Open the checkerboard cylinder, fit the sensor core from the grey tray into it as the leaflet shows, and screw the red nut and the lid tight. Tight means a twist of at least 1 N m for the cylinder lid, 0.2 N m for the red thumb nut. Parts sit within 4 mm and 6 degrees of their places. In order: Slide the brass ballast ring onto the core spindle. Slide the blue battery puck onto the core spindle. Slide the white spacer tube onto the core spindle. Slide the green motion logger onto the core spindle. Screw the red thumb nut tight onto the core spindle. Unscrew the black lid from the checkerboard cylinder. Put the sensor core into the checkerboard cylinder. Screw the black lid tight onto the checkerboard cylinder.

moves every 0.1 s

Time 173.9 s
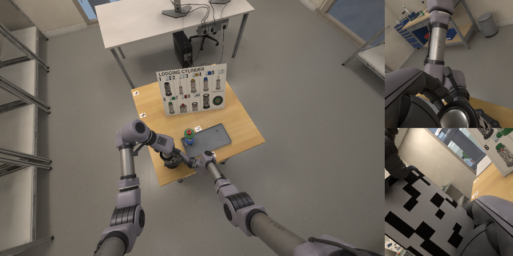C565 R463705293404505472471499596042t514516622i523575624m505570624r487575621l464585608e541645236 L470679295500600500403500524075t515502624i524412625m505412626r489460566l473463559e447643227 E489566

Rl497494501 Lt501472500i499512500m500512498r500500497l500500497
Rt502536491l497494501 Lt502459495i499520499m500519496
Rl497494501 Lt502459495i498520499m500520496r500500497
Rl497493501 L500499500500497500500t502458493i498522498m500522495r500500497l500500498
Rl497493501 L500499500500486500500m500523495l500500498
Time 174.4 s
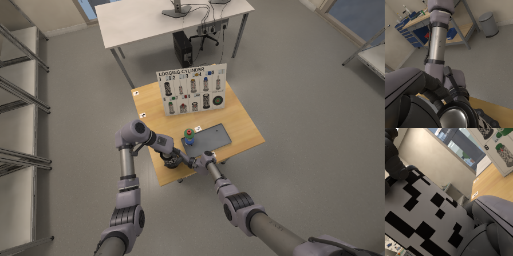C565 R463705293404505472472499596041t515516622i523575624m505570624r487575621l464585608e542645236 L470679295500600499402500522067t514496625i524414626m505413625r489460562l473462556e446643227 E489566

Rl497494501 L500499500500476500500i498522497r500500497l500500498
Rl497494501 L500499500500472500500t504459493r500499497l500499498
Ri499481497l496494501 L500499500501471500500
Rt501535492i499481497l496494501 L500499500501470500500t505458492r500499498l500499498
Ri499481497l496494501 L500499500500471500500
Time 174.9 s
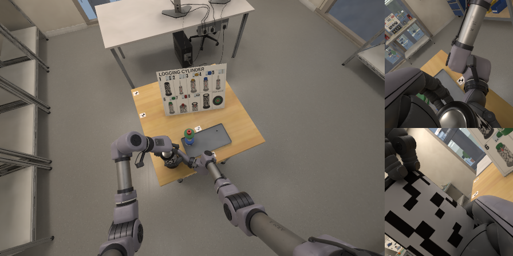C565 R463705293404505471471499596042t515516622i523575624m505570624r487575621l464585608e541645236 L470679295500600500404500471067t513496625i524414625m505413625r488459558l473462553e445648215 E489566

Ri499481497l496494501 L500499500500470500500m500522495r500499498l500499498
Ri499481497l496494501 L500499500500470501500
Ri499481497l496494501 L500499499500471501500
Ri499481497l496494501 L500499500500471500500
Ri499481497l496494501 L500499499500471500500
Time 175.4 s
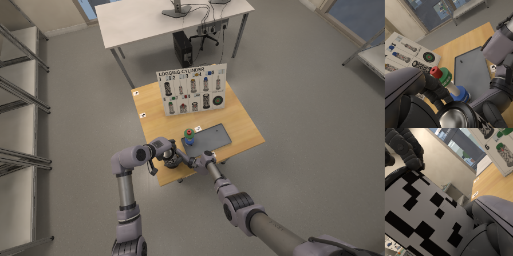C565 R463705293404505471471499596042t515516622i523575624m505570624r487575621l464585608e541645236 L470679295500600499435500424067t514496625i524414625m505413625r488458556l472461551e450650202 E489566

Ri499481497l496494501 L500499499501474500500t506458493r500499500l500499499
Ri499481497l495494501 L500499499501484500500
Rt500536491i499481497l495494501
Ri499481497l495494501 L500499500
Ri499481497m500495499r501494499l495494501
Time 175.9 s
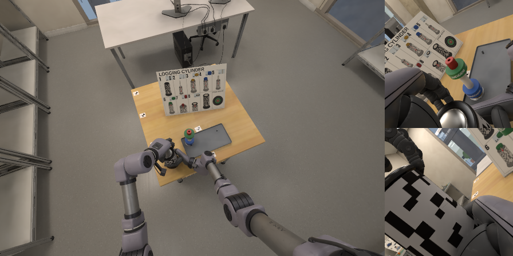C565 R463705293404505471471499596041t515516622i523575624m505570624r487575621l464585608e541646236 L470679295500600500456500410067t516496625i524414625m505414625r488457556l472460550e455651197 E489566

Rt500535492i499481497l495493501 Lt502470497i499515499m500516497
Ri499481497l495493501 Lt500491500i500504500m500505500
Ri499481497l495493501 Lt500501500i500499500m500499500
Ri499481497l495493501
Ri499481497l495493501
Ri499481497l495493501 Lt500500501i500499500m500499500
Ri499481497l494493501 Lt500503500i500497500m500497500
Ri499481497l494493501 Lt500507500i501492500m500492500r500501503l500501503
Ri499481497l494493501 Lt500505499i501492500r500502506l500501504
Ri499481497l494493501 Lt500502500i500495500r500503507l500501505
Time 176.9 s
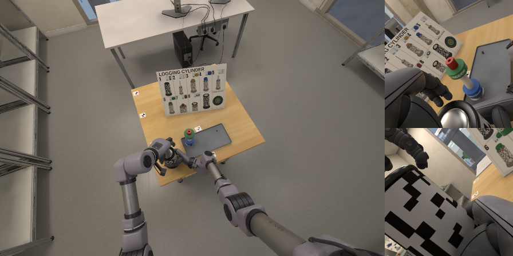C565 R463706293404505472472499596042t514516622i523575624m505570625r487575621l464585607e542646236 L470678295500600500456500410086t515504625i525403625m505404625r488459560l472461554e455651197 E489566

Ri499481497l494493501 L500500499499504500500t500499500i500499500m500499500r500502506l500501505
Ri499482497l494493501 L501501499499521500500t500499500i500501500r500501504l500501504
Rl494493501 L501501500500537500500l500501503
Rt501536492l494493501 L499500500500543500500l500501502
Rl494493501 L500500500500544500500r500500501
